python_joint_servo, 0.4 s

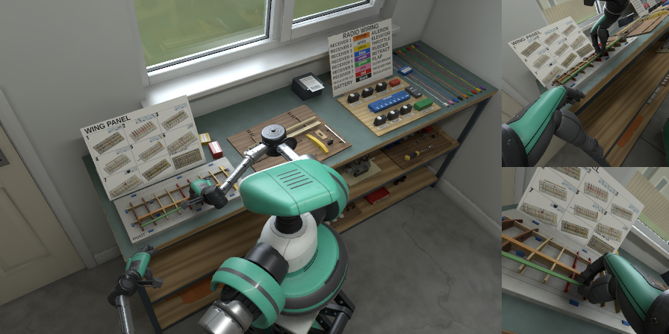R joints 89 35 -92 125 33 -108 116, 469 -80 912, 22 -2 -97, 83 -51 20, 0, tips 15 38 125, 24 52 125, 7 55 125, -10 43 56, -22 41 51. L joints 48 85 -58 118 124 -36 -42, 422 205 873, -4 -36 -93, -62 74 -26, 96, tips 15 12 123, 21 -106 124, 4 -106 125, -13 -107 122, -28 -104 102. Torso joints 222. Base. Camera -156 567 2106, 34 -57 -75, -84 -55 4
right.servo_j([1.546, 0.611, -1.599, 2.187, 0.585, -1.892, 2.029])
right.gripper.move(0.000)
right.move_thumb(0.015, 0.038, 0.125)
right.move_index(0.024, 0.052, 0.125)
right.move_middle(0.007, 0.055, 0.125)
right.move_ring(-0.010, 0.043, 0.056)
right.move_little(-0.022, 0.041, 0.051)
left.servo_j([0.845, 1.486, -1.012, 2.061, 2.168, -0.629, -0.741])
left.gripper.move(0.096)
left.move_thumb(0.015, 0.012, 0.123)
left.move_index(0.021, -0.106, 0.124)
left.move_middle(0.004, -0.106, 0.125)
left.move_ring(-0.013, -0.107, 0.122)
left.move_little(-0.028, -0.104, 0.102)
torso.move(0.222)
base.move(0.000, 0.000, 0.000)

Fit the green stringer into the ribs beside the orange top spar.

right.servo_j([1.555, 0.613, -1.577, 2.192, 0.608, -1.905, 2.014])
right.move_thumb(0.020, 0.059, 0.116)
right.move_index(0.020, 0.039, 0.120)
right.move_middle(0.006, 0.047, 0.122)
right.move_little(-0.021, 0.041, 0.051)
left.servo_j([0.845, 1.489, -1.011, 2.063, 2.170, -0.628, -0.742])
